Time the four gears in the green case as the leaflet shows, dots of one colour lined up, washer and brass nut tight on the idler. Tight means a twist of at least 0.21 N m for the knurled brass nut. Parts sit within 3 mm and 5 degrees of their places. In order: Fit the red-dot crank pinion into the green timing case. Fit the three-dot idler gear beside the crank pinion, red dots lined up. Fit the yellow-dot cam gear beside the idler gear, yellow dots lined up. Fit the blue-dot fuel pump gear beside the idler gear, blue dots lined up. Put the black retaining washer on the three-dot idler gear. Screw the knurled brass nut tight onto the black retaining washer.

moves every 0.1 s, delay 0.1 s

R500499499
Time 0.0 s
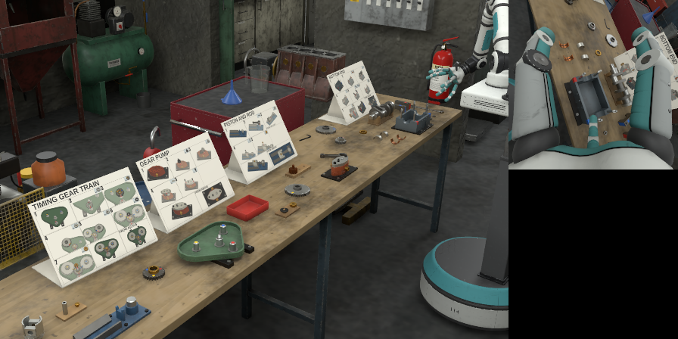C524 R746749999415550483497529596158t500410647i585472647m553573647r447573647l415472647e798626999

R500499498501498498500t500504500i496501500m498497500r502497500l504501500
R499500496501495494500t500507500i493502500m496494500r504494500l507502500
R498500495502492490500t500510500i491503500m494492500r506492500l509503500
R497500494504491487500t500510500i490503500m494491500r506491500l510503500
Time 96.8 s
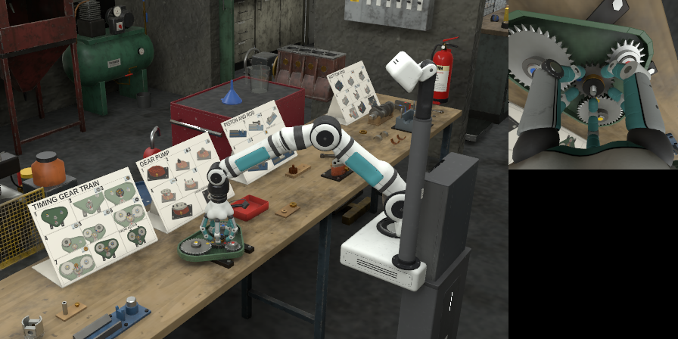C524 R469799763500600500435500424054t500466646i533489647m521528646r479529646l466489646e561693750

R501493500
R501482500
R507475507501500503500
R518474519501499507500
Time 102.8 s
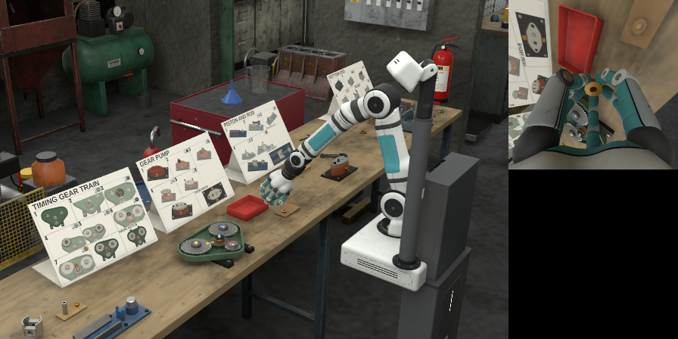C524 R514788816454583531515542411023t500481647i518494646m512516647r488517647l481494647e606667755

R470499463504482498500
R470498463504482497500
R471499464503482496500i468512475l533511475
R473498468501484493500
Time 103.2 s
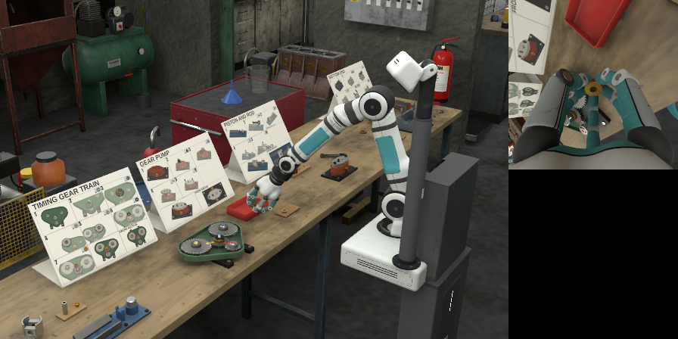C524 R501788800451584524540546421023t500481647i518494646m512516647r488517647l481494647e601667753

R477498472499486489500
R479498474498487487500
R479498476498487487500
R479498477498487487500
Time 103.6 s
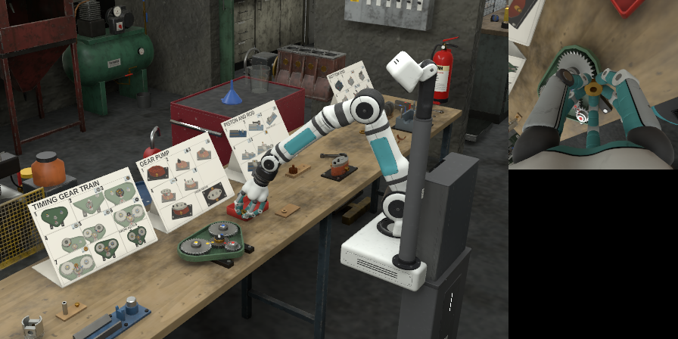C524 R490788788461591514563537431023t500482647i519495646m512516647r488517647l481495647e594670753

R479498477498488486500
R480498476498488486500
R480498476498487487500
R479499476497487487500
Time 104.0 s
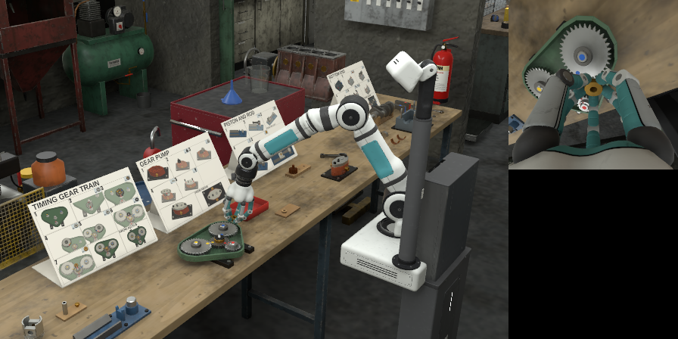C524 R481788778480598506580520444023t500482647i519495646m512516647r488517647l481495647e582676752

R478500475497489487500
R478502475498491489500
R480504476499494492500
R487506483499497495500
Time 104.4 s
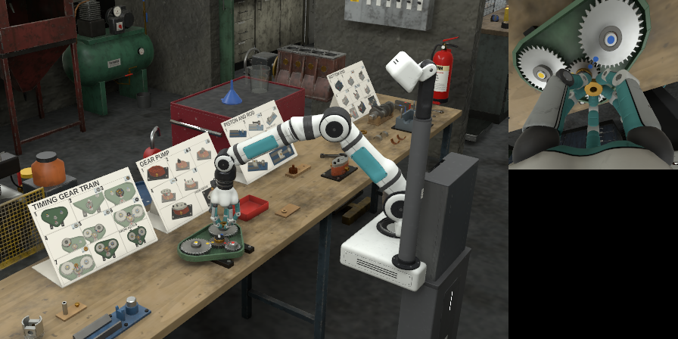C524 R472789767497600501590503457023t500482647i519495646m512516647r488517647l481495647e568685751

R494508492
R499505498
hold
hold
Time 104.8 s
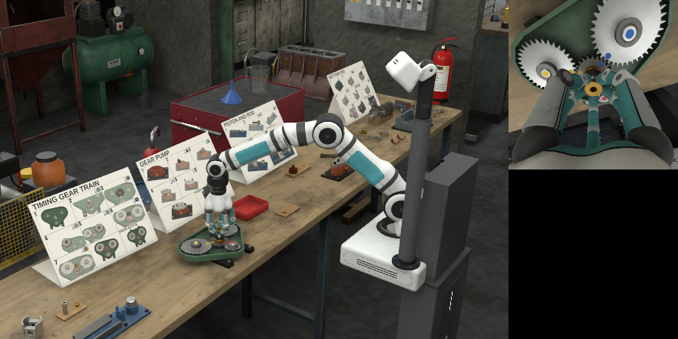C524 R469792763500600500591500458023t500482647i519495646m512516647r488517647l481495647e563691750

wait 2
R501503501
R501507501
R502508501i467510476
R502506501
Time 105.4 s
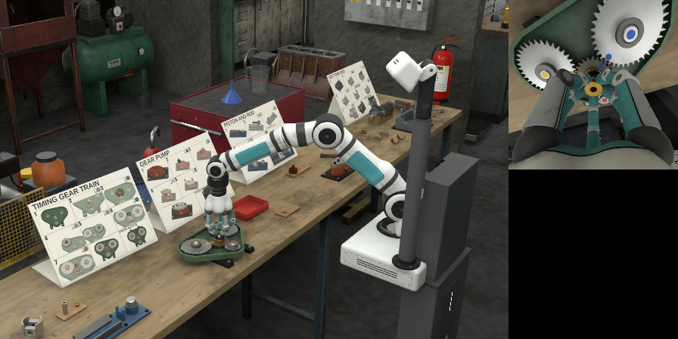C524 R469793763500600500591500458023t500482647i519495646m512516647r488517647l481495647e562691750

R502503500
R502501500
hold
hold
R502500500500522500500t500522487i471510479m480473477r519473477l530510478
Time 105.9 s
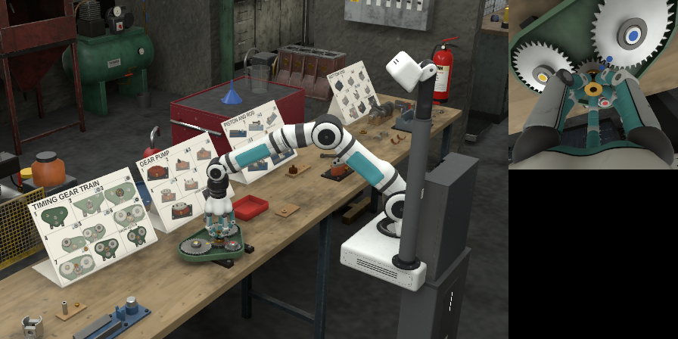C524 R468795763500600500591500458023t500481647i518494646m512516647r488517647l481495647e562692750

R502500500500543500500t500519489i475509483m482476481r517476481l526509482
R502501500500552500500t500518490i477509485m483478483r516477483l524508484
R502500500500553500500t500516492i478508487m484479485r515478485l523507486
R502500500500553500500i479508487m484480485r514479485l522507486
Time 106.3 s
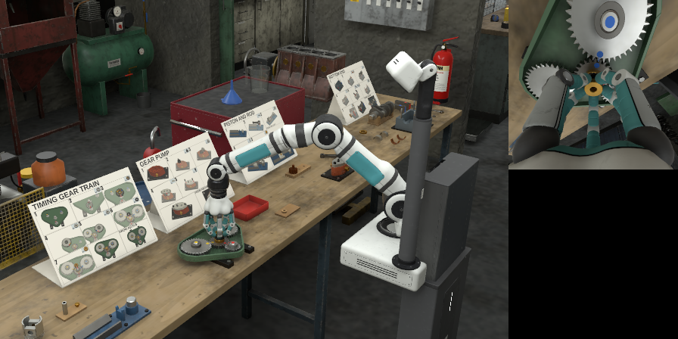C524 R469795763499600500560500420024t500481647i518494646m512516647r488517647l481495647e562692750

R501501500500553500500t500515492i480508488m485480486r514479486l521507487
R501501500500554500500m485481486r514480486
R501500500500554500500
R501500500500553500500i480507488
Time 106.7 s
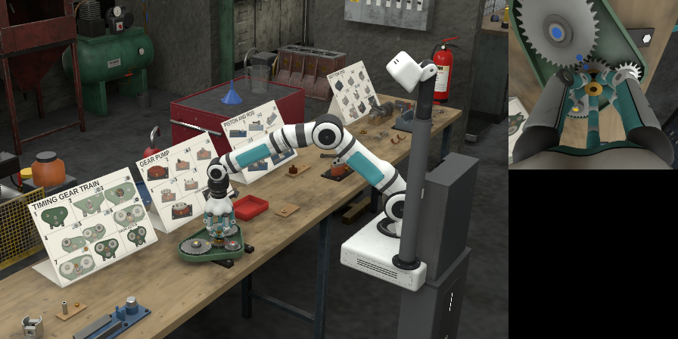C524 R469795763499600500496500400024t500481647i519494647m512516647r488517647l481495647e562691750

R501500500499553500500r513480487l520507488
R501500500499553500500
R501500500500554500500
R501500500500554500500
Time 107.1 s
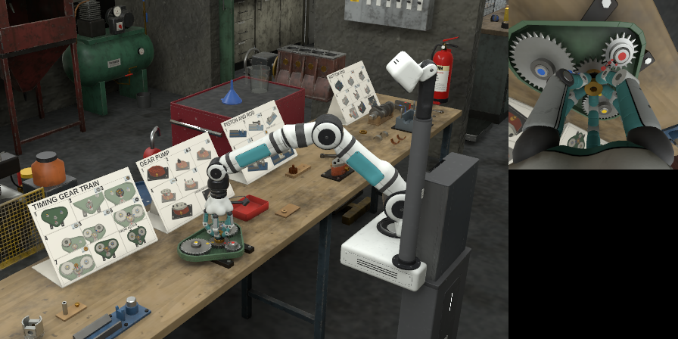C524 R469795763500600500420500440024t500481647i519494647m512516647r488517647l481495647e562692750

R501500500500553500500
R501500501500553500500
R501500501500553500500
R501500501500554501500
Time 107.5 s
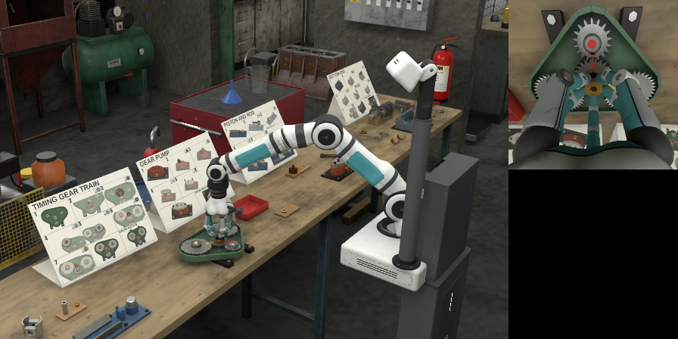C524 R469795763500600500401500514024t500481647i519494647m512516647r488517647l481495647e562692750

R501500501500554501500
R501500501500553500500
R501500501500553500500
R501500501500553500500
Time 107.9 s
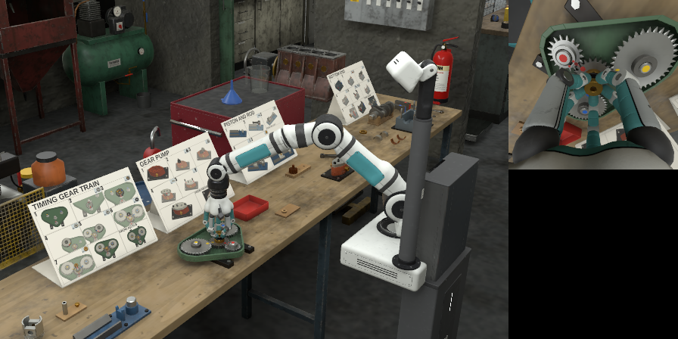C524 R469795763500600500432500573024t500481647i519494647m512516647r488517647l481495647e562692750

R501500501500553500500
R501500501500554500500
R501500501500554500500
R501500501501553500500
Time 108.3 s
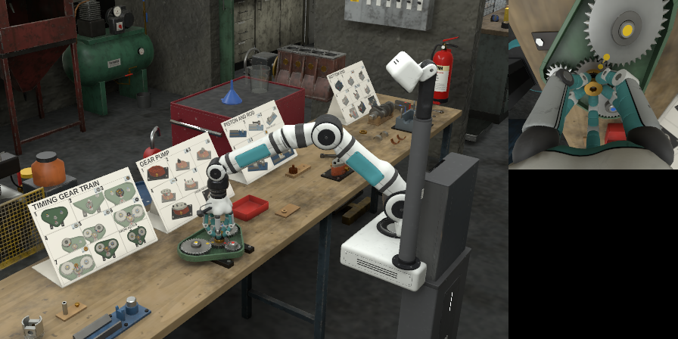C524 R469795763500600500513500599024t500481647i519494647m512516647r488517647l481495647e562692750

R502500501501553500500
R502500501500553500500
R502500501500554500500
R502500501500554500500t500515493m485482487r514481487l521506488
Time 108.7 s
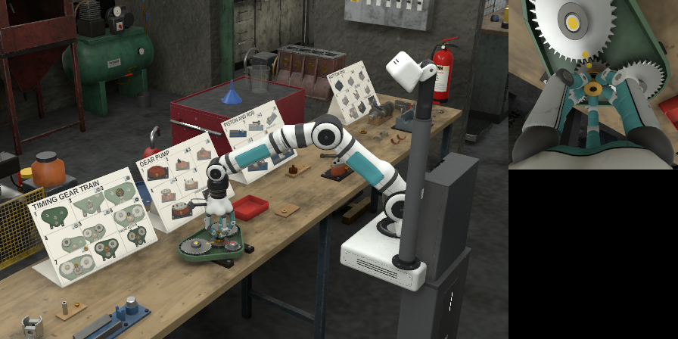C524 R469795763500600500579500561024t500481647i519494647m512516647r488517647l481495647e562692750

R502500501500540500500
R502500501500518500500
hold
R502500501501501500500
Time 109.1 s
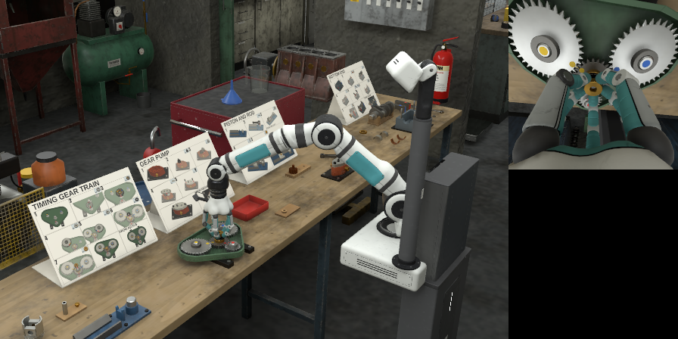C524 R469795763500600500599500511024t500481647i519494647m512517647r488517647l481494647e562692750

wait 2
Ri481506489m486482487r513482487l520507488
Rt500507497i491503496m493491495r507491495l510503495
Rt500499500i500501500m500500501r501500500l501500500
Ri501500500m500501500r500501500l499500500
Rt500499500m500501500
Ri501500499m500501499r500500499l500500499
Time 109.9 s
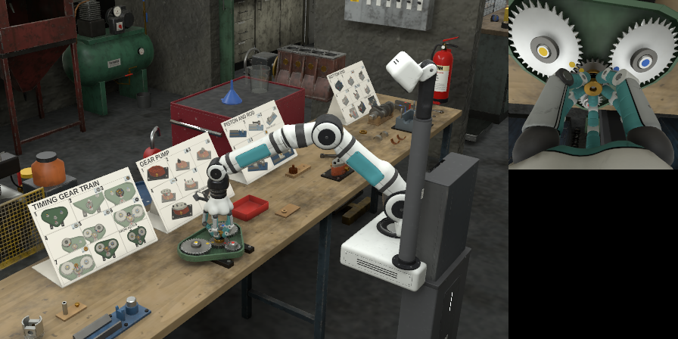C524 R469795763500600500599500510026t500479648i520494647m512517648r487518648l480494648e562692750

Rt500499499m501501499r499501499l499500499
Rt500495499i505498499m503504499r497504499l496498499
Rt500494499i505498500l495498499
Rt500496500i504499501m502502500r498503500
